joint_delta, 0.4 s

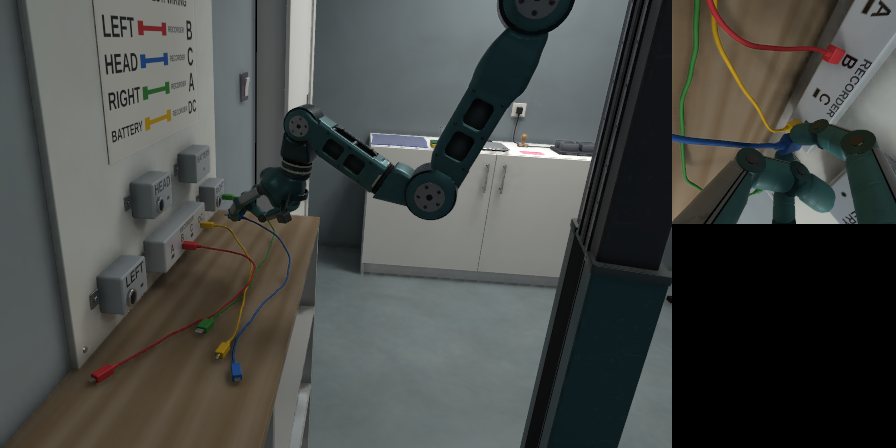R joints -1 14 105 0 -110 -1, 572 12 98, 76 2 -65, 65 3 76, 25, tips 0 30 106, 14 8 149, -15 9 150. Torso joints 792. Base. Camera 128 901 455, 25 -91 -35, -96 -28 6

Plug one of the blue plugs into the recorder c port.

R484601290506547420485t500499500i486492492m514491492 B500500500
